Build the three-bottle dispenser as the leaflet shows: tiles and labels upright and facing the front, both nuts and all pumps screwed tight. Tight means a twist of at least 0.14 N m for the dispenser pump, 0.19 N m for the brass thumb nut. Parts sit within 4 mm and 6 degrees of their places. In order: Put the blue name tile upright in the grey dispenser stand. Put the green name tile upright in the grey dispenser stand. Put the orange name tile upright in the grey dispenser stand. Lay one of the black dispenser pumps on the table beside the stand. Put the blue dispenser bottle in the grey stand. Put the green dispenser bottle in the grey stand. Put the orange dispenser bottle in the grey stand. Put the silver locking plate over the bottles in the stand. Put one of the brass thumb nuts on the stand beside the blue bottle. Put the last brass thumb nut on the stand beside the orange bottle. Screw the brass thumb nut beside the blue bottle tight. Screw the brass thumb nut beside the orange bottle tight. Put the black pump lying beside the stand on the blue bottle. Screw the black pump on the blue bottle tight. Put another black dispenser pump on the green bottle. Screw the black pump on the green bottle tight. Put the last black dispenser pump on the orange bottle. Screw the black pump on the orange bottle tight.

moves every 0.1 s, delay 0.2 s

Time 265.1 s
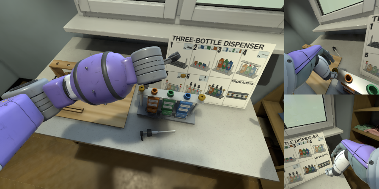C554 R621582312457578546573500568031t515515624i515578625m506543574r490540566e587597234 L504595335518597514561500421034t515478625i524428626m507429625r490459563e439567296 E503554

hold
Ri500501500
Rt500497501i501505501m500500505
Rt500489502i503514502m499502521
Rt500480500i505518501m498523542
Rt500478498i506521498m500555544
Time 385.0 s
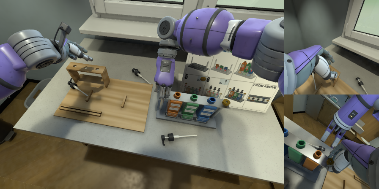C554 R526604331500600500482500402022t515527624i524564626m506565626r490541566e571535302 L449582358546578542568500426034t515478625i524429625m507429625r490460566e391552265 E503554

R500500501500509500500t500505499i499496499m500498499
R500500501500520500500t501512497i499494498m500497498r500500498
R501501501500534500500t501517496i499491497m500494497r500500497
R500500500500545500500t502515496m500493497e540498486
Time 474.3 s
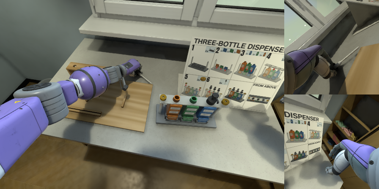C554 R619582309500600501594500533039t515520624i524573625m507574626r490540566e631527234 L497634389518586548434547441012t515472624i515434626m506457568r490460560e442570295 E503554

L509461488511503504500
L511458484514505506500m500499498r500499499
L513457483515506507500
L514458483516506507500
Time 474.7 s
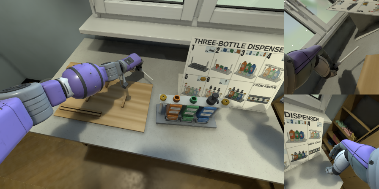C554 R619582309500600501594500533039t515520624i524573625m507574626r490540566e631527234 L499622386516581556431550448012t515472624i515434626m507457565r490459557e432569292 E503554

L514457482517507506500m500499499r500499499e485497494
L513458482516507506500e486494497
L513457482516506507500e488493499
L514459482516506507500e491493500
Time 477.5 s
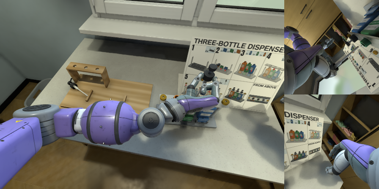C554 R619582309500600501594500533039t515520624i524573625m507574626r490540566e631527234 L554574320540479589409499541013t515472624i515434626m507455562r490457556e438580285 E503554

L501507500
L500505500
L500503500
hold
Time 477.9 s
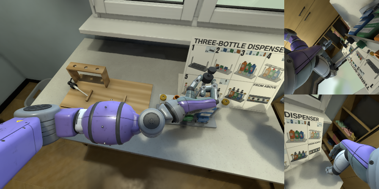C554 R619582309500600501594500533039t515520624i524573625m507574626r490540566e631527234 L555577320541480589409496541013t515472624i515434626m507455562r490457556e438580285 E503554

hold
L500504500
L500510500
L500518500
L500524500
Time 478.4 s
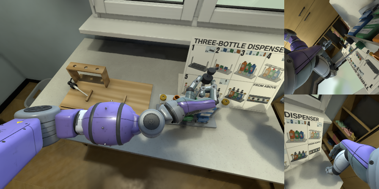C554 R619582309500600501594500533039t515520624i524573625m507574626r490540566e631527234 L555578320540480589409496541013t515472624i515434626m507455562r490457556e438581284 E503554

L500529499499500500500e502513485
L500530499t501483495i503518494e503511487
L500528499
L500524500
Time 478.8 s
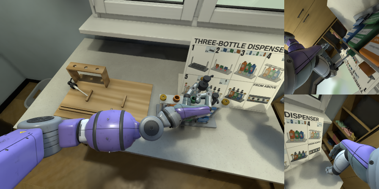C554 R619582309500600501594500533039t515520624i524573625m507574626r490540566e631527234 L554587320540480589409497541013t515472624i515434626m507455562r490457556e439586279 E503554

L500520500
L500517500
L500511500
L500508500
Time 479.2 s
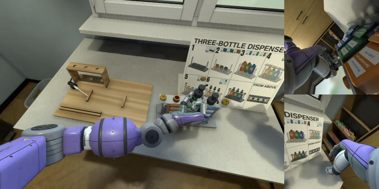C554 R619582309500600501594500533039t515520624i524573625m507574626r490540566e631527234 L555598320540481589409497541013t515472624i515434625m507455562r490457556e441589275 E503554

L500505501
L500503502
L499502501
L498501499
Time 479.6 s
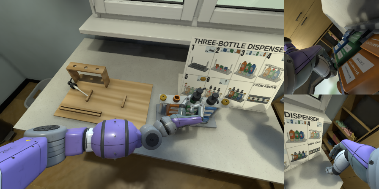C554 R619582309500600501594500533039t515520624i524573625m507574626r490540566e631527234 L555602320540481589409497541013t515472624i515434625m507455562r490457556e441590275 E503554

L499501498
L501501498
L503501499
L503501500
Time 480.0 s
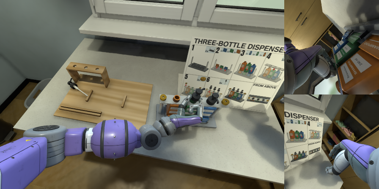C554 R619582309500600501594500533039t515520624i524573625m507574626r490540566e631527234 L554603320540481589409497541013t515472624i515434625m507455562r490457556e441590275 E503554

L501501502
L499501502
L498502501
hold
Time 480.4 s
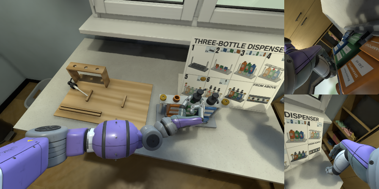C554 R619582309500600501594500533039t515520624i524573625m507574626r490540566e631527234 L555603320540481589409497541013t514472624i515434625m507455562r490457556e442590275 E503554

hold
L500501500
hold
Lt504482495i502517495
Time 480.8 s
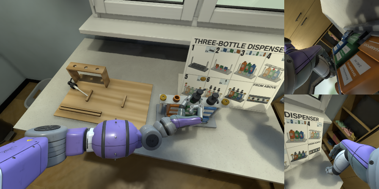C554 R619582309500600501594500533039t515520624i524573625m507574626r490540566e631527234 L555603320541480589409497541013t513472624i515434625m507455562r490457556e442590275 E503554

Lt504486496i502513496
L500501500501500500500t501495499i501504499
Lt500501500i501500500
Lt500501500i500499500
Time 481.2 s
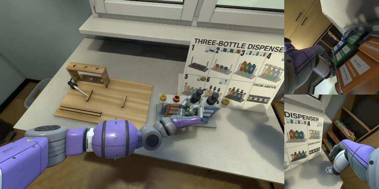C554 R619582309500600501594500533039t515520624i524573625m507574626r490540566e631527234 L555603320541481589409497541013t513472624i515434625m507455562r490457556e442590275 E503554

L500500500499500500500t501502500i500499500
L500499500500500500500t501502500i500498500
L500499500501500499500t501506500i500495500m500501502r500501502
L499499497500500500500t501507500i500493500m500501506r500501505
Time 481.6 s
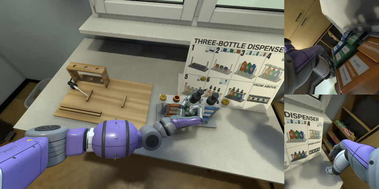C554 R619582309500600501594500533039t515520624i524573625m507574626r490540566e631527234 L554604320541480589409496541016t512474624i515432626m507455562r490457556e442590275 E503554

L497497493r500501505
L494495487499500500500t502503500m500500506r500501506
L492494482t501501500m500500506r500501505
L490494480r500501504
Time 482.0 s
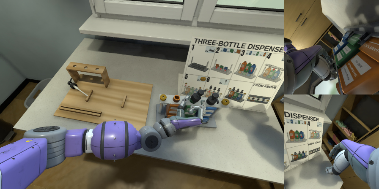C554 R619582309500600501594500533039t515520624i524573625m507574626r490540566e631527234 L554603319541480589409496541025t514481624i515425626m507456567r490458560e441590274 E503554

L491493481m500500503
L493494485
L496496490r500500501
L498499496
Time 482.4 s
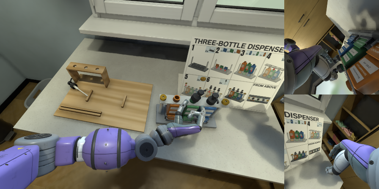C554 R619582309500600501594500533039t515520624i524573625m507574626r490540566e631527234 L550600311541481589409497541027t515482624i515424626m507456573r490460565e436592269 E503554

hold
L500500500
hold
R499500500
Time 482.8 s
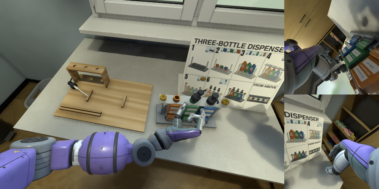C554 R619582309500600501594500533039t515520624i524573625m507574626r490540566e631527234 L549599308540481589409497541027t515482624i515424626m507456574r490460566e434592267 E503554

R495500501500497500500 L498498501498499498500
R488501503500493500500 L495495503496498495500
R478502505500488500500 L490492505493495490500
R468503506500483500500 L485488508489493485500e496502495
R459504508500477500500 L481484510486491480500
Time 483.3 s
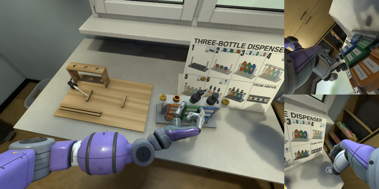C554 R616582310500600501592500540039t515520624i524573625m507574626r490540566e631528234 L547598309538482591408503539027t515482624i515424626m507456574r490460566e434592267 E503554

R452504510500473500500 L478481513484490477500
R449504511500472500500 L477481513483489476500
R448504511500472500500 L477480513483489476500
R449505511500472501500e495500523 L477481513483489476500
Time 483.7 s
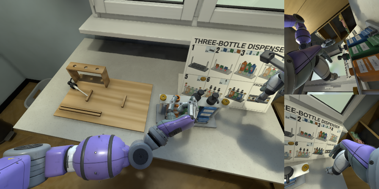C554 R598583314500600501573499569039t515520624i524573625m507574626r490540566e630528239 L538591314521494598410538522027t515482624i515424626m507456574r490460566e432594263 E503554

R449505511500471501500e494499524 L476482514483489476500
R449504511500471500500 L475485515483489476500
R450504510500473500500 L473488516483489476500e503504490
R455503509500475501500 L472491517483489475500e503503490
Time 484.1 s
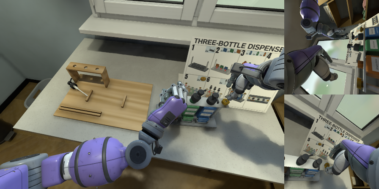C554 R576585318500600501538499592039t515520624i524573625m507574626r490540566e628528249 L528584320507515599428569495027t515482624i515424626m507456574r490460566e432596257 E503554

R464503508500480501500 L472495516483489476500e503504490
R474503505500485501500 L471497516483489476500e504504490
R483502503500491500500 L470497517483488476500e504504492
R493500502500496500500 L470497517483489476500
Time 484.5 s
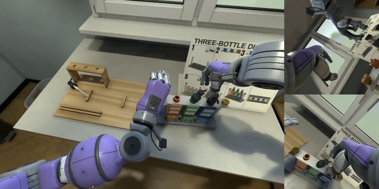C554 R558587322500600500505500600039t515520624i524573625m507574626r490540566e624529260 L515582326501539592460585465027t515482624i515424626m507456574r490460566e433598253 E503554

L470498518483489477500
L470498518483489477500
L470498518483489476500
R500500500 L469498518482489476500e506500506
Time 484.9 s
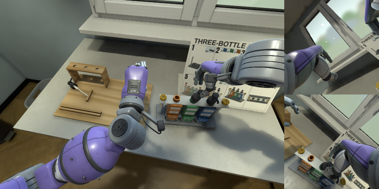C554 R555587322500600500499500600039t515520624i524573625m507574626r490540566e622529263 L502582334505560580498580440027t515482624i515424626m507456574r490460566e434599250 E503554

L469498518482489476500e505499509
L469498518483489476500e506499511
L468498518483489476500e507498512
L468499518482489476500
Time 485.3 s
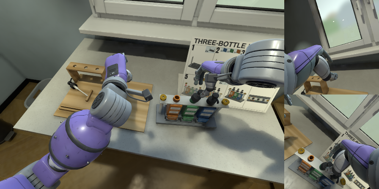C554 R555587322500600500499500600039t515520624i524573625m507574626r490540566e622529263 L490582341518574564534556425027t515482624i515424626m507456574r490460566e436599252 E503554

L469499518483489477500
L472500515484490480500
L477500513487492483500
L484500509491494488500
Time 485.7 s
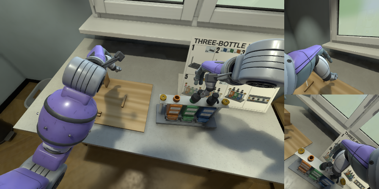C554 R555587322500600500499500600039t515520624i524573625m507574626r490540566e622529263 L477582348537579549560520423027t515482624i515424626m507456574r490460566e440599257 E503554

L490499506495496493500
L495500502497498497500
hold
L500500500500500500500
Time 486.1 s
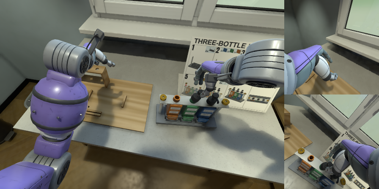C554 R555587322500600500499500600039t515520624i524573625m507574626r490540566e622529263 L471581351546578543567501426027t515482624i515424626m507456574r490460566e442597262 E503554

hold
R500501500t500499500i499502500m500501500
R500509500
R500517500
R500522500t500499500i500501500
R500523500
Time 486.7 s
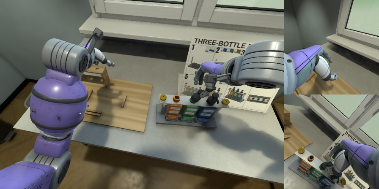C554 R555589322500600500499500600040t515519624i523574625m507575626r490540566e622530263 L471581351546578542567500426027t515482624i515424626m507456574r490460566e442597262 E503554

R500521500
R500516500
R500509500
hold
